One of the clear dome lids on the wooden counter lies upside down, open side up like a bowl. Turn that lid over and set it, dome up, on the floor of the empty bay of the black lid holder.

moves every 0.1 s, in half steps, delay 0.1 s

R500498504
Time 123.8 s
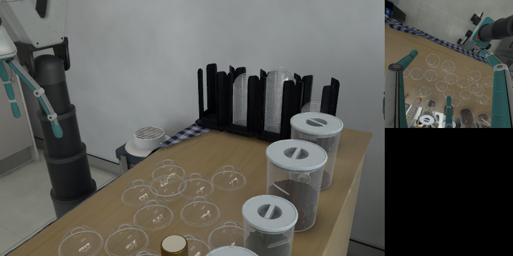C526 R407578412500600500563500577175t500404700i583548700m417548700e321519399

B499505503
B497516509
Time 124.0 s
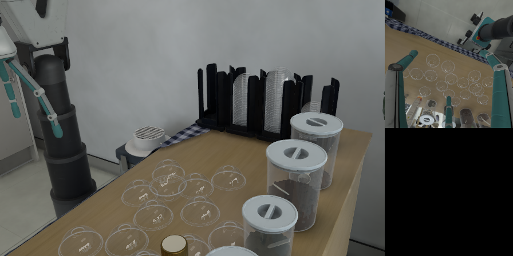C526 R407578412500600500563500577175t500404700i583548700m417548700e321519399

B494531517
B491545524
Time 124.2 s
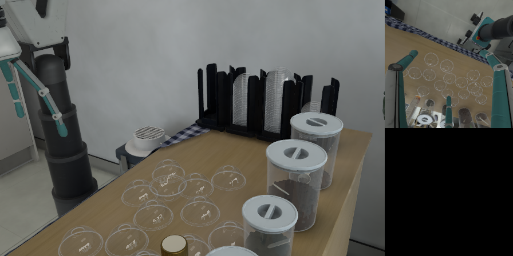C526 R412579417501600501561499579175t500404700i583548700m417548700e329520403

R513492518 B489553528
R510492517 B489555530
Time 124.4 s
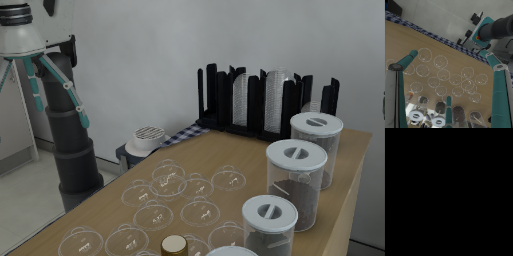C526 R420579426500600501559499581175t500404700i583548700m417548700e335520406

B489551528
B491541524
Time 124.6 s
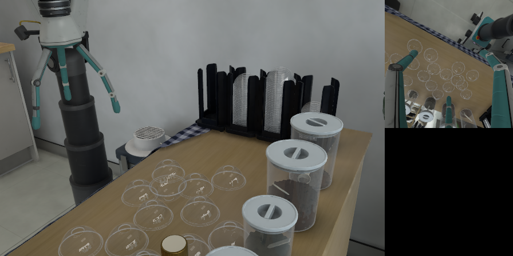C526 R433578442500600500555500584175t500404700i583548700m417548700e348520416

B494528517
B497512508
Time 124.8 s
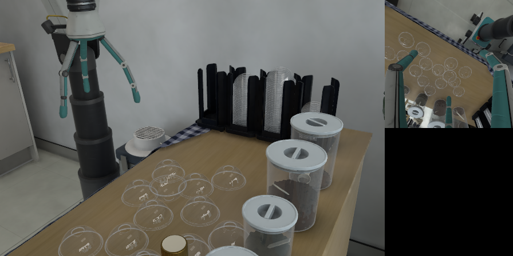C526 R440577453499600499552501585175t500404700i583548700m417548700e355520424

hold
hold
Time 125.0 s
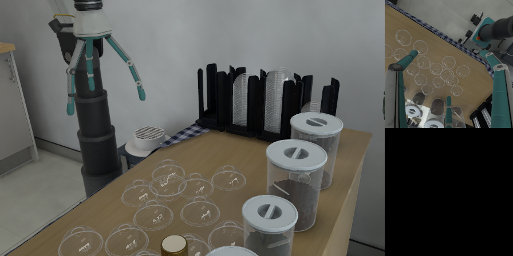C526 R441578454499600499551501586175t500404700i583548700m417548700e355518427

hold
hold
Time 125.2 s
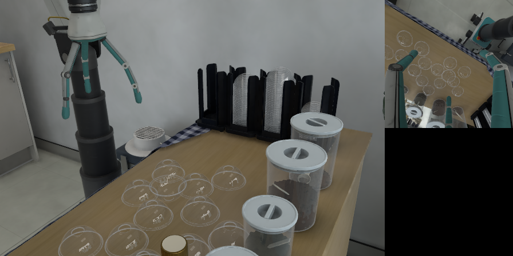C526 R439579451500600500552500586175t500404700i583548700m417548700e355518426

hold
hold
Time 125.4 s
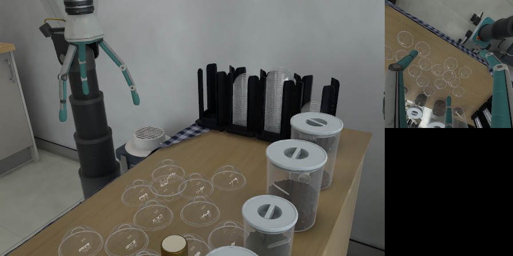C526 R439579450500600501552499586175t500404700i583548700m417548700e355518426

hold
hold
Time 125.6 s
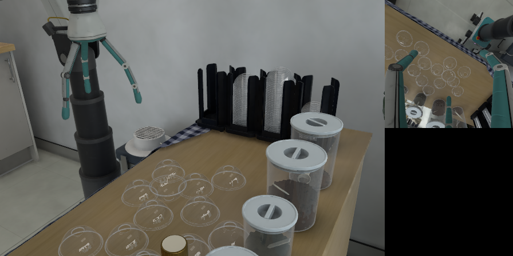C526 R440578452500600500552500586175t500404700i583548700m417548700e357519426

hold
hold
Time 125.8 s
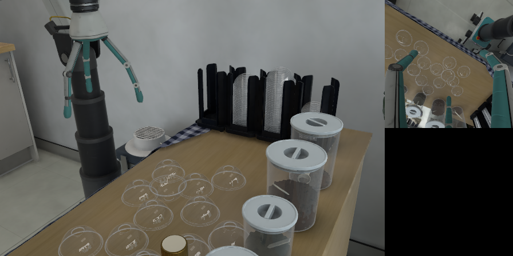C526 R440578453500600500551500586175t500404700i583548700m417548700e357519427

R501502502504496500500t500504500i497498500m503498500 B500500500
R504506500509490500500t500509500i492495500m508495500
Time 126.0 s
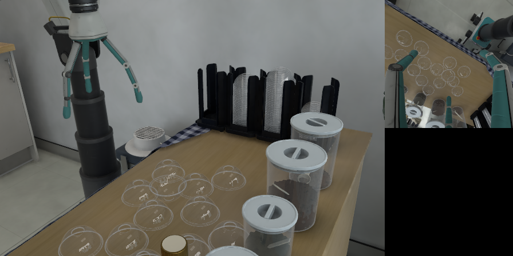C526 R440578452500600500551500586175t500404700i583548700m417548700e357519427

R510514498515482499500t500512500i490494500m510494500
R515522495524472500500t500511500i490495500m510495500
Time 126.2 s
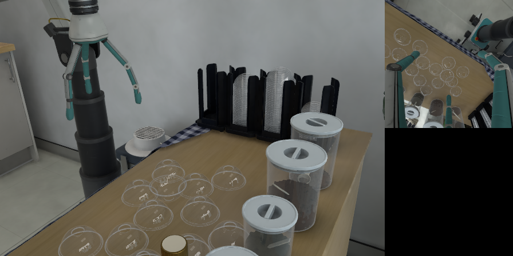C526 R441579452500600504548497588165t500411700i577544700m423544700e357519427

R520534491536462496500t500511500i490495500m510495500
R524542486548456493500t500511500i490495500m510495500
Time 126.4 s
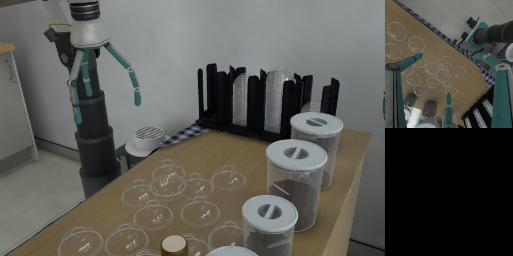C526 R442582452499599512540490591151t500418700i571541700m429541700e357520427

R527550483553454486500t500511500i491494500m509494500
R529554482557454480500t500504501i495497501m505497501
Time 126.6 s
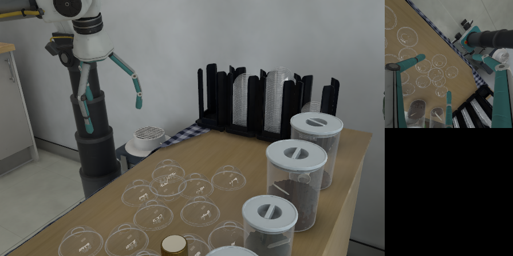C526 R444585452498596527526474593136t500426700i564537700m436538700e357522427

R529556482558458473500t500520501i475485501m525485501
R528556485560462467500t500503500i498499500m502499500
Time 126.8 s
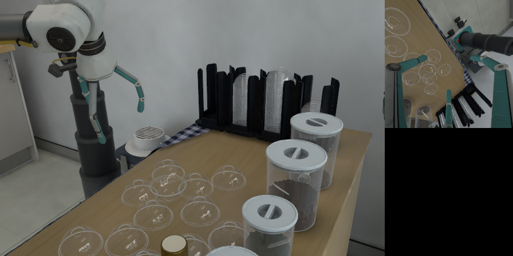C526 R447590451499590544511456589127t500429700i560535700m440535700e359526428

R526558485558472459500t500512499i486492499m514492499
R524558486558480453500t500492499i511506499m489506499
